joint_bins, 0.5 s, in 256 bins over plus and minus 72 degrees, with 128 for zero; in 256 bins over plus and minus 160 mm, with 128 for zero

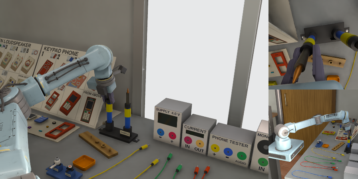R joints -58 88 -109 85 63 111 115, 659 221 144, 35 2 -94, 5 -100 0, 22. Torso joints 499. Camera -170 -381 568, 80 48 -35, 52 -85 2

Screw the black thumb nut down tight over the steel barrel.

128 133 121 124 122 131 161 44 128
